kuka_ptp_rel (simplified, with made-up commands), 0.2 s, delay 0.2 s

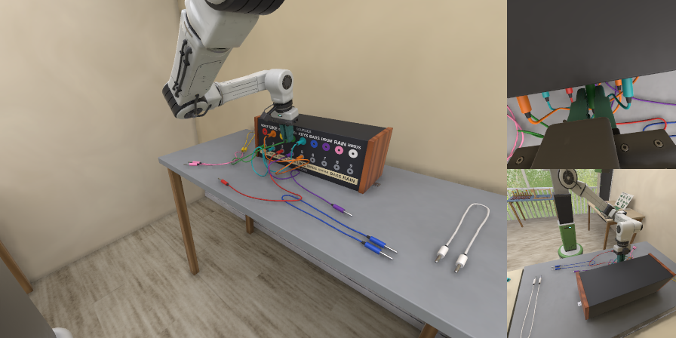R joints -84 55 87 97 -54 -82 -6, 775 207 987, 26 -2 -97, -6 -100 0, 13. Torso joints 600. Base. Camera 29 -272 1289, 67 60 -45, 65 -76 -3

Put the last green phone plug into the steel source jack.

PTP_REL {A1 0.66, A2 0.06, A3 -0.36, A4 -0.61, A5 -0.02, A6 0.05, A7 0.04}
GRIP(0.3)
